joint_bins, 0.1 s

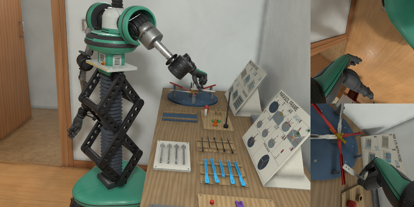R joints 29 48 -52 111 9 -76 38, 473 -237 880, 5 -41 -91, 99 15 -1, 0, tips 15 36 125, 17 56 126, 7 44 65, -9 41 58, -21 40 52. L joints -21 13 -3 31 3 -36 32, -163 356 489, -84 -16 -51, -37 -53 76, 96, tips 15 12 123, 21 -106 124, 4 -106 125, -13 -107 122, -28 -104 102. Torso joints 349. Base. Camera -861 -1580 1426, 56 76 -33, 81 -58 4

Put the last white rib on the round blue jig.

139 113 123 108 128 133 118 0 128 128 128 128 128 128 128 129 128 127 129 128 128 128 128 129 128 128 127 128 129 128 255 128 128 128 128 128 128 128 128 128 128 128 128 128 128 128 128 128 128 128
